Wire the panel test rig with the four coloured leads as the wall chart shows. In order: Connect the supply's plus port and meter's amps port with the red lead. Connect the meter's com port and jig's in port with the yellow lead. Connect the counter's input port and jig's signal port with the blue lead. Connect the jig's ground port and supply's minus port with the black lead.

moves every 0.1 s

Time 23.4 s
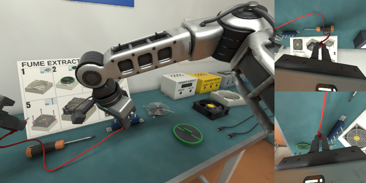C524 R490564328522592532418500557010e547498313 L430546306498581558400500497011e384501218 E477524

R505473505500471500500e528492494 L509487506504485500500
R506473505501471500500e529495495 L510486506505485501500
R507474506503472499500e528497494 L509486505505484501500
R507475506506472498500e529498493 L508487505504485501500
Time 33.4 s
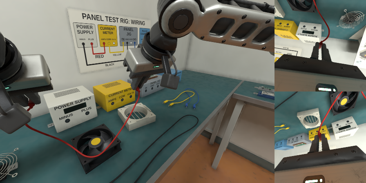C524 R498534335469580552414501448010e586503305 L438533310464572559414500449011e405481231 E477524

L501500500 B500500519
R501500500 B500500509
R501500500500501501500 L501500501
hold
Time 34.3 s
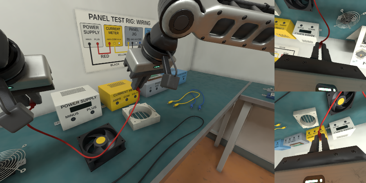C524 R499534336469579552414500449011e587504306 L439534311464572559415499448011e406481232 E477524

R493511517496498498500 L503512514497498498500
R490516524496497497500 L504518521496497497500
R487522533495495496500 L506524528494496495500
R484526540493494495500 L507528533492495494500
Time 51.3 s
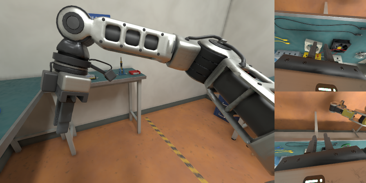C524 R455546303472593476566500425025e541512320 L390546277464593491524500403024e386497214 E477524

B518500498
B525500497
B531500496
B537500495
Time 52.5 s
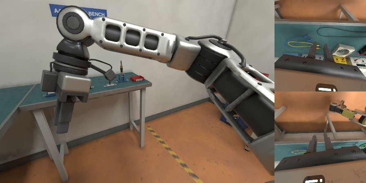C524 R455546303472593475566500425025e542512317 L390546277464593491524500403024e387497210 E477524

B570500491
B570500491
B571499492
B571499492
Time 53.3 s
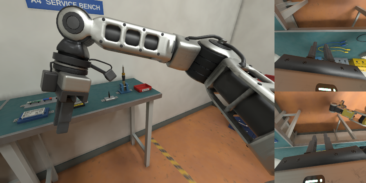C524 R455546303472593475566500425025e542512317 L390546277464593491524500403024e387497211 E477524

B560499493
B556499493
B551500493
B546500494
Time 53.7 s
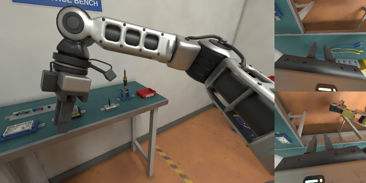C524 R455547303473593475566500425025e541512318 L390546277464593491524500403024e387497212 E477524

B541500495
B535500496
B529500496
B523500497
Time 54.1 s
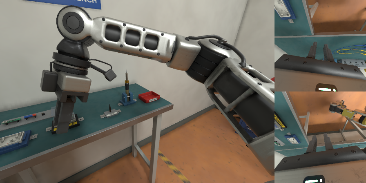C524 R455547303473593475566500425025e541512319 L390546277464593491524500403024e386497213 E477524

B517500498
B511500499
hold
B501500503
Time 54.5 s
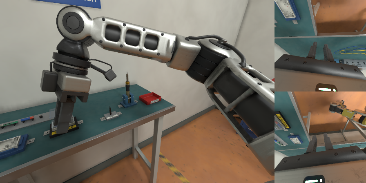C524 R455547303472593475566500425025e541512320 L390546277464593491524500403024e385497214 E477524

B501500508
B503500515
B504500521
B506500526
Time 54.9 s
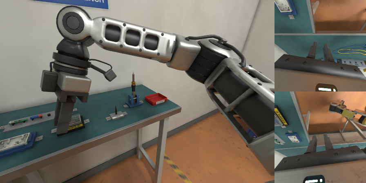C524 R455547303472593475566500425025e542512320 L390546277464593491524500403024e386497215 E477524

L500500499 B507500531
R499500500 B508500537
B509500543
L499500500 B510501548
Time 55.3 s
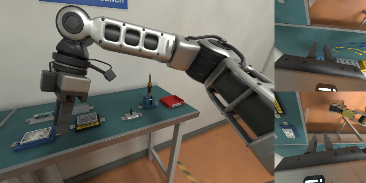C524 R455546303472593475566500425025e543512319 L390546277464593491524500403024e386497216 E477524

L499500500 B510501552
B511501557
B512500561
B513500565
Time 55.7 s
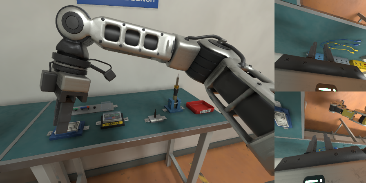C524 R455546303473593475566500425025e540512320 L390546277464593491524500403024e385497214 E477524

B514501569
L500500499 B515501572
B515501575
B515501577
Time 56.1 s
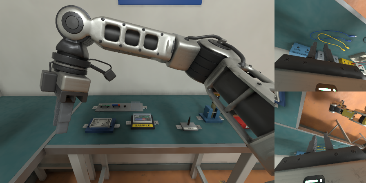C524 R455546303473593475566500425025e540512320 L390546277464593491524500403024e385497214 E477524

R499500499 B516501579
B516501581
B517502582
B517502583
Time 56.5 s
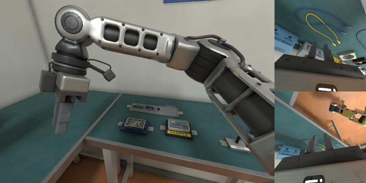C524 R455546303473593475566500425025e540512320 L390546277464593491524500403024e385497214 E477524

B517501583
B516501583
B516501583
R500500500 B516501582
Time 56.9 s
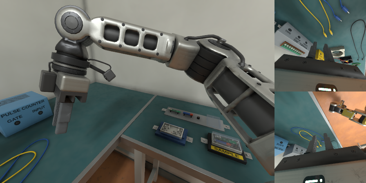C524 R455547303473593475566500425025e540512320 L390546277464593491524500403024e385497214 E477524

B516501580
B516501579
B516501577
B515501574
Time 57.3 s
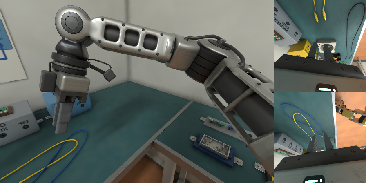C524 R455547303473593475566500425025e543512318 L390546277464593491524500403024e386497216 E477524

B514501571
B514501567
B513501564
B512501560
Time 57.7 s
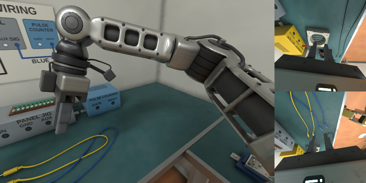C524 R455547303473593475566500425025e540512320 L390546277464593491524500403024e385497214 E477524

L500500500 B511501556
B510500551
B509500546
R501500500 B508500541
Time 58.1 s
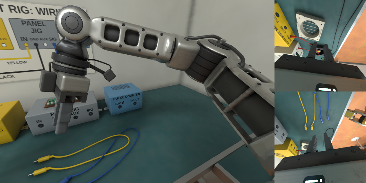C524 R455547303473593475566500425025e542512319 L390546277464593491524500403024e385497215 E477524

B508501536
B506500530
L500500501 B505500525
B504500519
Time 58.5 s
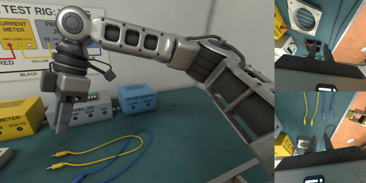C524 R455547303473593475566500425025e540512320 L390546277464593491524500403024e385497214 E477524

B503500513
R501500501 L501500501 B501500507
hold
hold
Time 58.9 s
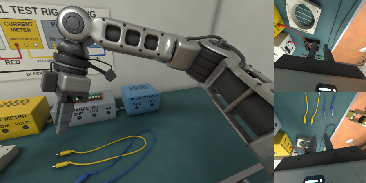C524 R455547303472593475566500425025e541512320 L391546277464593491524500403024e385497214 E477524

hold
E501501
E517509
E545524
E576540
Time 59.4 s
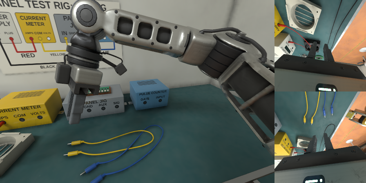C526 R461546306471593477561500421025e547511317 L394545285463593493517500401024e385496222 E481526

E594549
E591547
E567535
hold
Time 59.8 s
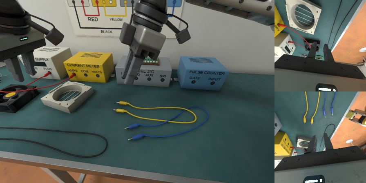C537 R493541316465593490527500404025e577507294 L423541321464593507479500402024e391492266 E503537

hold
hold
hold
hold
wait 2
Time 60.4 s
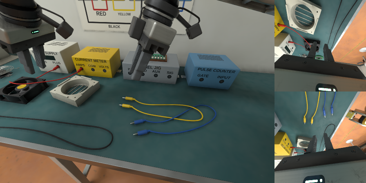C539 R497541316464593492522500402025e580506290 L428540325464593509474500403024e393491273 E506539

R501504498
R502509496
R503516493500499500500
R504523491
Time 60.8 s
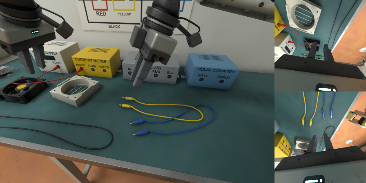C539 R498546314464593492523500403025e582508290 L428540325464593509474500403024e393491273 E506539

R505527489500499500500
R505527488500499500500
R504523490500499500500e509508498
R504518493500499500500e507505498
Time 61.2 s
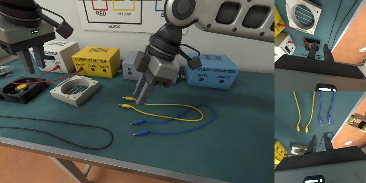C539 R500556310464593491524500403025e587513290 L428540325464593509474500403024e393491272 E506539

R503512495
R502507497
hold
R500501499
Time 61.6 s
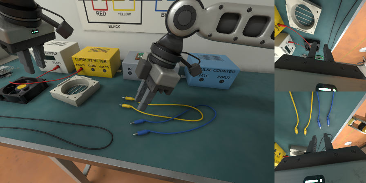C539 R501560308464593491524500403025e588515289 L428540325464593509474500403024e393491272 E506539

hold
hold
R500505500500499500500
R499511500
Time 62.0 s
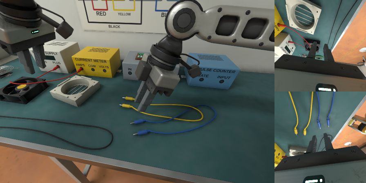C539 R501561308464593491525500403025e588515290 L428540325464593509474500403024e393491273 E506539

R499520499500499500500
R499526499500499500500
R500527500500499500500
R500525500500499500500e502509501
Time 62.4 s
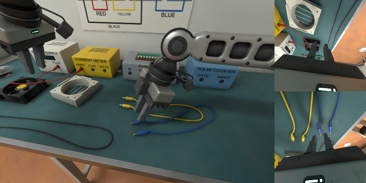C539 R501572308464593490527500404025e589521291 L428540325464593509474500403024e393491272 E506539

R500520500
R500515500
R500510500
R500506500
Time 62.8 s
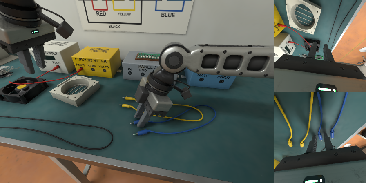C539 R501578308465593490527500404025e589523291 L428540325464593509474500403024e393491272 E506539

hold
hold
R500500500500500500476
hold
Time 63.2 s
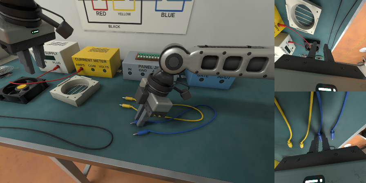C539 R501579308464593490527500404011e589524291 L428540325464593509474500403024e393491273 E506539

hold
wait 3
R500497500
R500493500
R500488502500503500500
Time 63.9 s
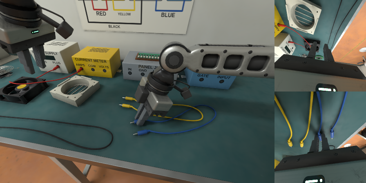C539 R501578308465593490527500404011e589523291 L428540325464593509474500403024e393491273 E506539

R501485504500507500500
R502484510500512500500
R502486516500517500500
R503492522500519500500
